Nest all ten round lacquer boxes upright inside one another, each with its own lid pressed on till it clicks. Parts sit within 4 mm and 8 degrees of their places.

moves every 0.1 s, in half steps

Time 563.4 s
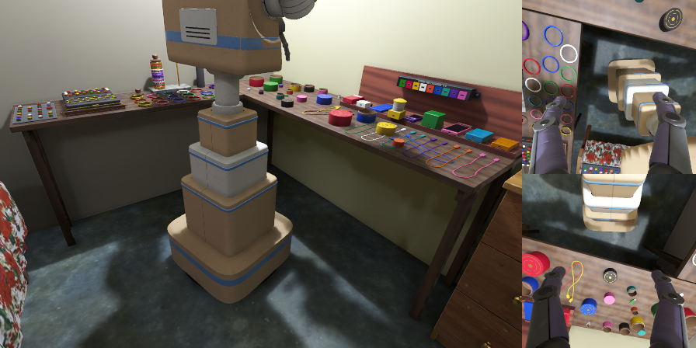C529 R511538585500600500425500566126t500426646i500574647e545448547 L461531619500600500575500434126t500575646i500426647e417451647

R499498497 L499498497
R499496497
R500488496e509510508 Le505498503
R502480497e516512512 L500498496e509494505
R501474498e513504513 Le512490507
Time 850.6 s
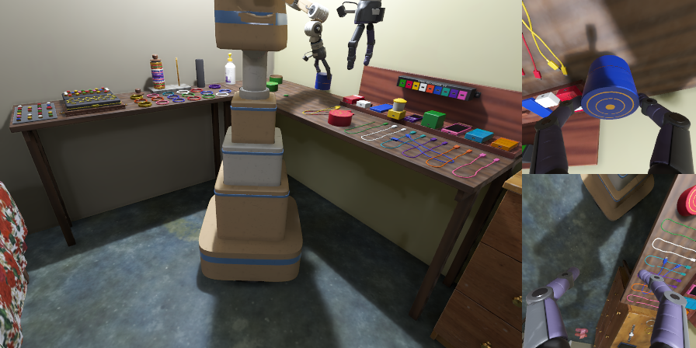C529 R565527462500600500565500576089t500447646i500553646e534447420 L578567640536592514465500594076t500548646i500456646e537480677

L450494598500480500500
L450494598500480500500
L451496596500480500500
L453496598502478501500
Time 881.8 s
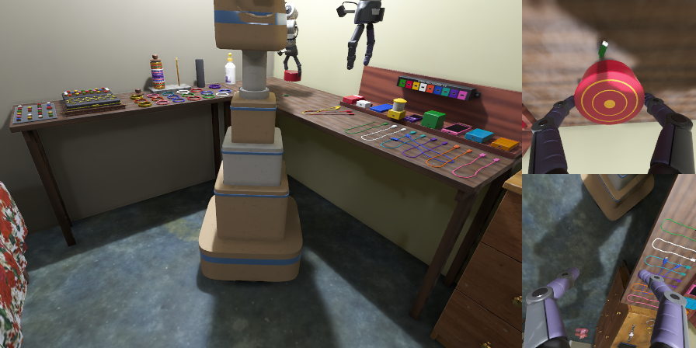C529 R565527462500600500565500576089t500447646i500553646e534447420 L540569675517598512443500582095t500557646i500445647e493471690

L430486581500476500500e400484488
L425486581500476500500e405482480
L423486580500476500500e422478478
L422484579503476499500e427480474
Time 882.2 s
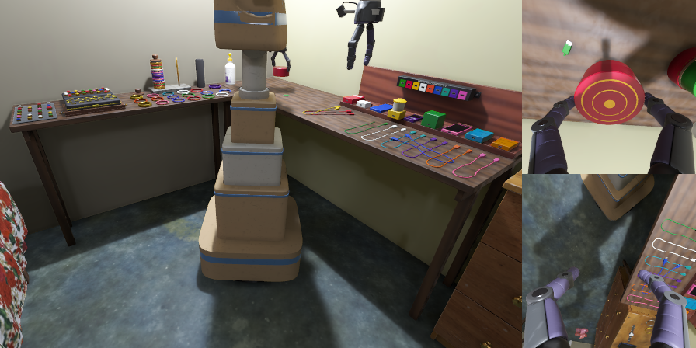C529 R565527462500600500565500576089t500447646i500553646e534447420 L524567693515598514429500571095t500557646i500445647e472466686

L423484577503476499500
L423484577500476500500
L424482578500476500500
L429482579502476501500
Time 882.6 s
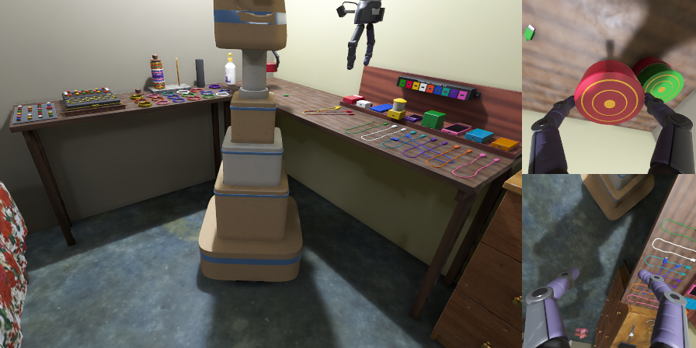C529 R565527462500600500565500576089t500447646i500553646e534447420 L508564710512598517418500557095t500557646i500445647e460463681

L428482580502476501500
L432482578502478501500
L440490569502480501500e497504498
L452504555500484500500e504518505
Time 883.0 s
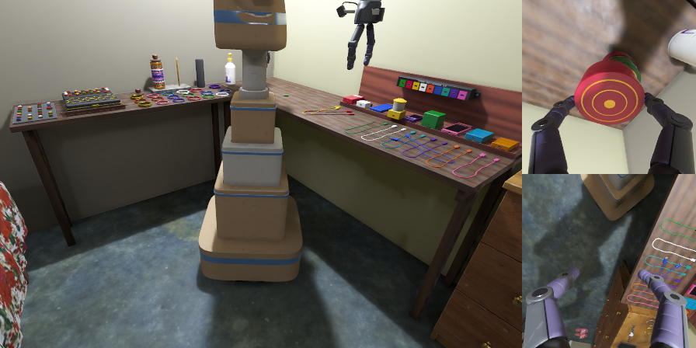C529 R565527462500600500565500576089t500447646i500553646e534447420 L494562727509598519410500543095t500557646i500445647e458461679

L467514539500488500500e509520508
L483518520e510510506
L494514506503498499500e505508503
hold
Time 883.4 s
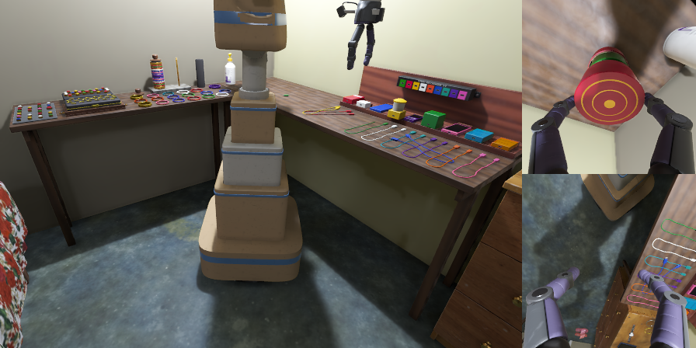C529 R565527462500600500565500576089t500447646i500553646e534447421 L491566731508598519408500539095t500557646i500445647e460465681

hold
hold
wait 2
L498496496
L497496493
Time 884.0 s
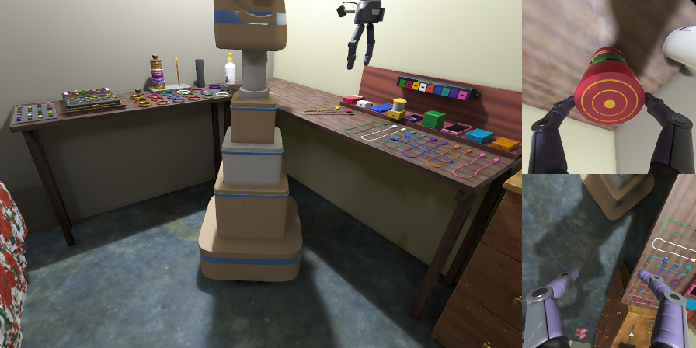C529 R565527462500600500565500576089t500447646i500553646e534447421 L491566731508598520408500539095t500557646i500445647e459465681

L497496493
hold
hold
hold
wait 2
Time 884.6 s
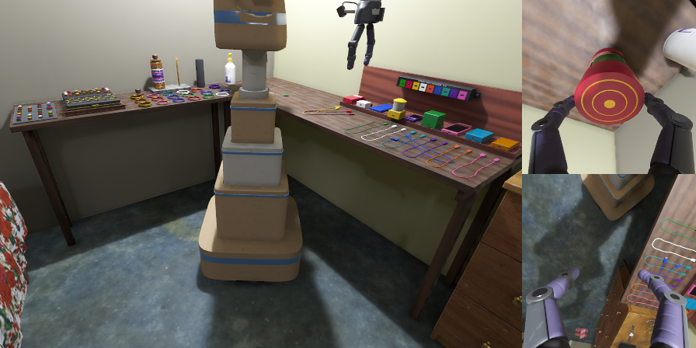C529 R565527462500600500565500576089t500447646i500553646e534447421 L491566731508598520408500539095t500557646i500445647e459465680

L499506497499500502500
L499514497
L499516497
L499514497
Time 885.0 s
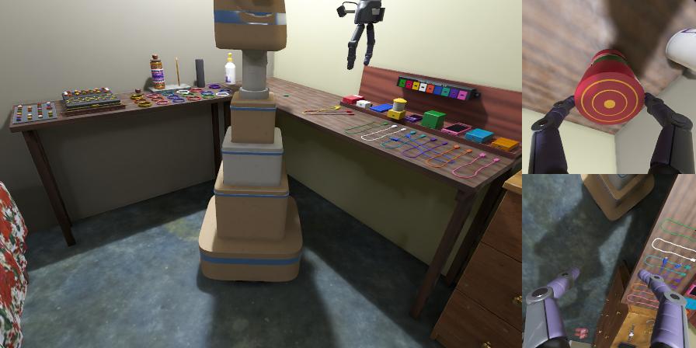C529 R565527462500600500565500576089t500447646i500553646e534447421 L491569730508598519408500539095t500557646i500445647e460466681

L497518498
L497520498500500500500
L497520498
L498520499
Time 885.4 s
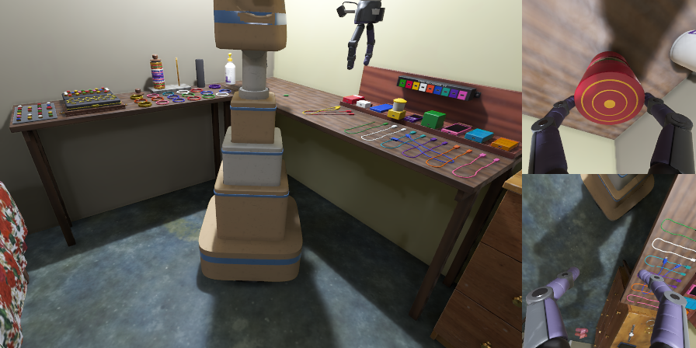C529 R565527462500600500565500576089t500447646i500553646e534447421 L491575730508598519408500539095t500557646i500445647e462469682

L498520499
L498520496
L498514496
L498506499
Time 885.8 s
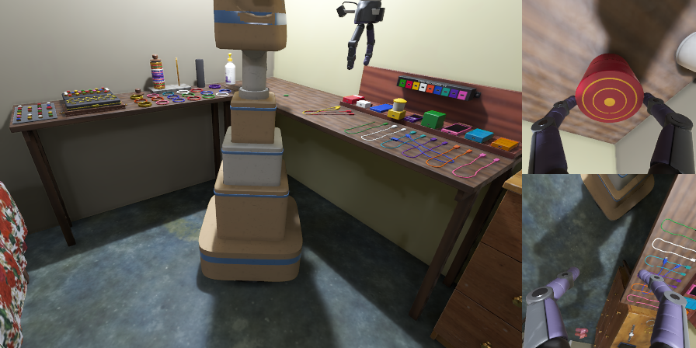C529 R565527462500600500565500576089t500447646i500553646e534447420 L491579730508598519408500539095t500557646i500446647e463472683

L498504499
L499504497
hold
L498500499
hold
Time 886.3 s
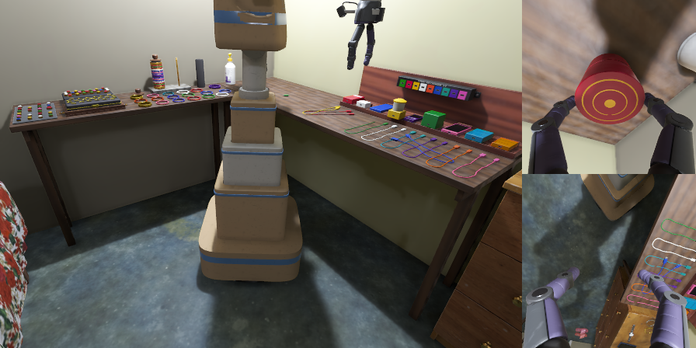C529 R565527462500600500565500576089t500447646i500553646e534447421 L491580730508598519408500539095t500557646i500446647e464472683

hold
L498504499t500493501i500509501
L498510499t500481500i500526499
L498512499t500468498i500544494
L498512499t500462496i500552489
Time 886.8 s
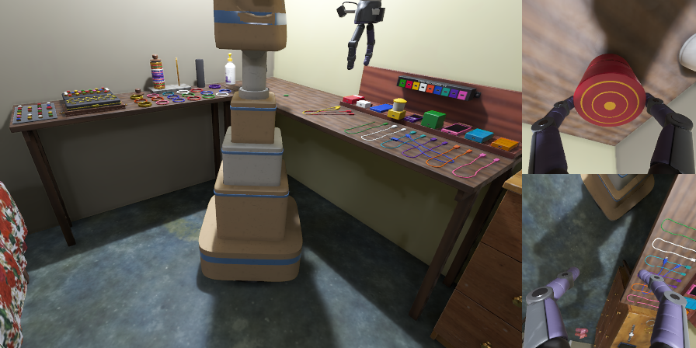C529 R565527462500600500565500576089t500447646i500553646e534447421 L491581730508598519408499539092t500556646i500447646e464473683

L499516497t500461495i500554487
L499518497
L498518499i500553488
L498516499
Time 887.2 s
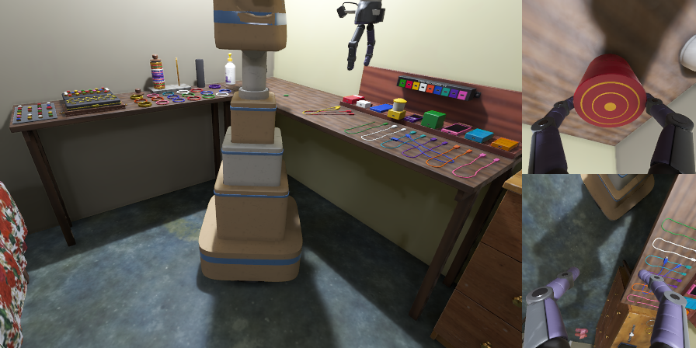C529 R565527461500600500565500576089t500447646i500553646e534447421 L491581730508598520408499539091t500556646i500448646e465474684

L498506499
L498496499
L498488499
L498478499
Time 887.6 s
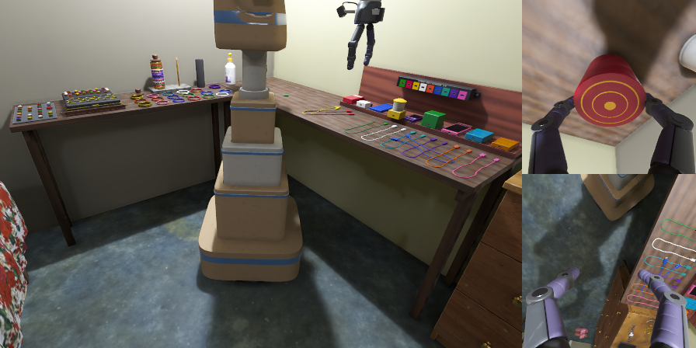C529 R565527462500600500565500576089t500447646i500553646e534447421 L491581730508598519408500539092t500556646i500448646e464473683

hold
L498486496
L498492496
hold
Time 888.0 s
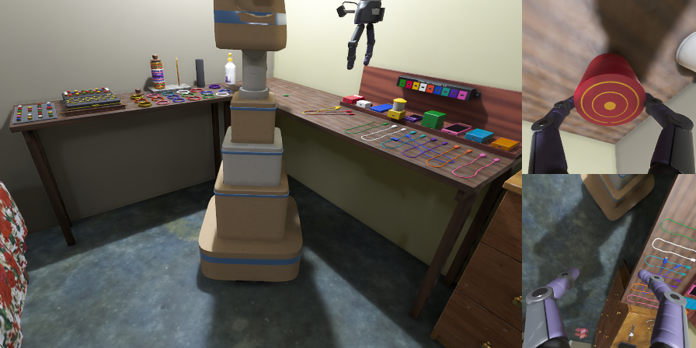C529 R565527462500600500565500576089t500447646i500553646e534447420 L491579730507598519408500539092t500556646i500448646e464472683

hold
hold
L499500497
L498504499
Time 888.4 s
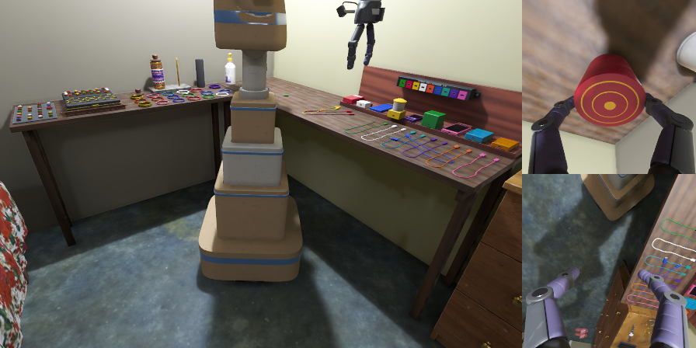C529 R565527462500600500565500576089t500447646i500553646e534447420 L491579730508598519408500539092t500556646i500448646e464472683

L498506499
L497504498
L497500498
hold
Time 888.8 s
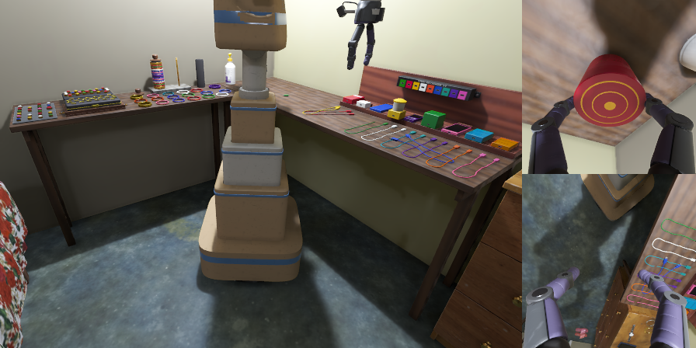C529 R565527462500600500565500576089t500447646i500553646e534447420 L491581730508598519408500539092t500555646i500447646e464473683

hold
L499500497t500480500i500528498
Lt500501500i500500501
Lt500502500i500498500
Lt500504500i500496500
L498496499t500508500i500491500
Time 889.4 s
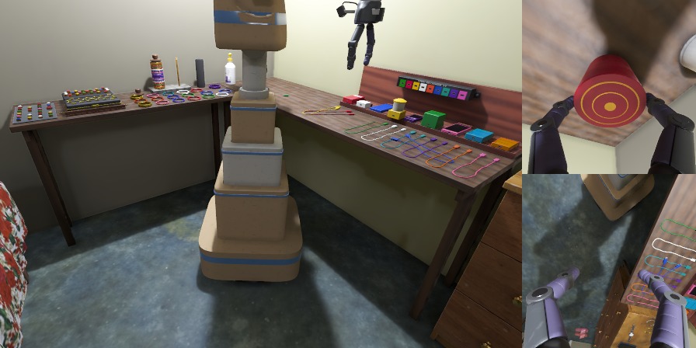C529 R565527462500600500565500576089t500447646i500553646e534447421 L491581730508598519408500539098t500559645i500445646e465473684

L498488499t500517500i500480500
L497478498t500512501i500484500
L497466498t500506500i500491500
L497448498i500499500
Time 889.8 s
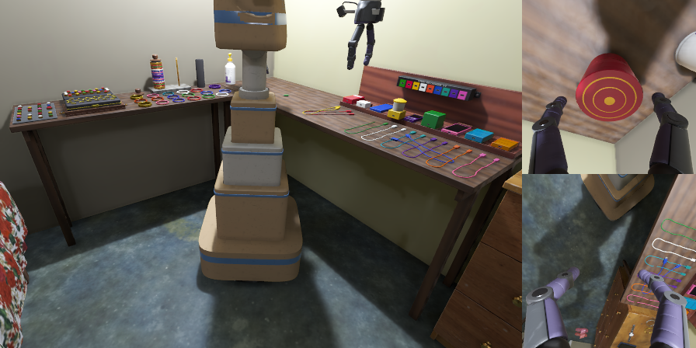C529 R565527462500600500565500576089t500447646i500553646e534447420 L490577730508598519408500539126t500573646i500426646e463470683

L499434497i500501500e483468490
L499430497e481468489
L498430499
L498442499
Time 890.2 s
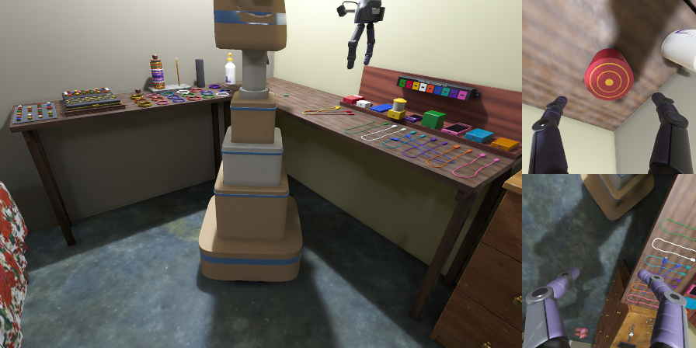C529 R565527462500600500565500576089t500447646i500553646e534447421 L490563730507598519408499539126t500573646i500428647e459462680

L501460498
L498474499
hold
hold
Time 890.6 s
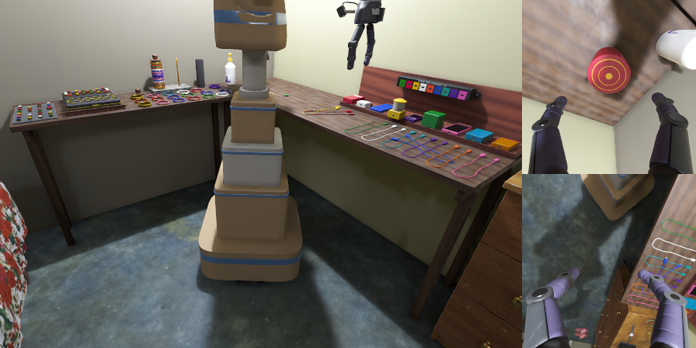C529 R565527462500600500565500576089t500447646i500553646e534447421 L491557730507598519408499539126t500573646i500428647e458459679

hold
hold
hold
hold
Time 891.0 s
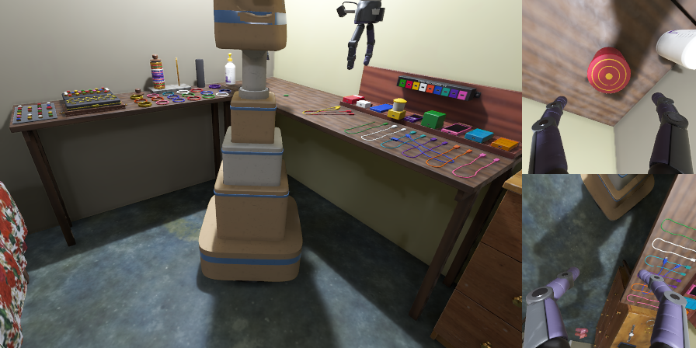C529 R565527462500600500565500576089t500447646i500553646e534447421 L491557730507598519408499539126t500573646i500428647e458460679

hold
hold
hold
hold
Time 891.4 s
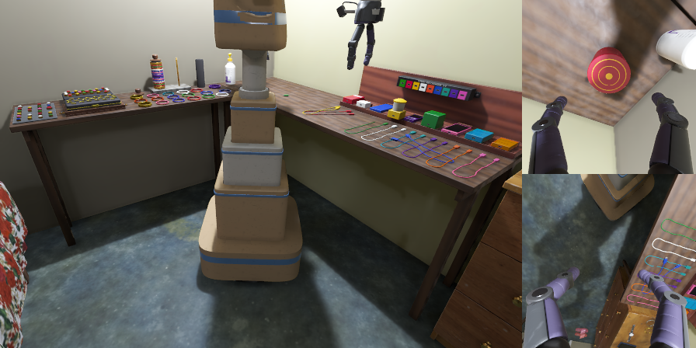C529 R565527462500600500565500576089t500447646i500553646e534447421 L491557730507598519408499539126t500573646i500428647e458460679

done
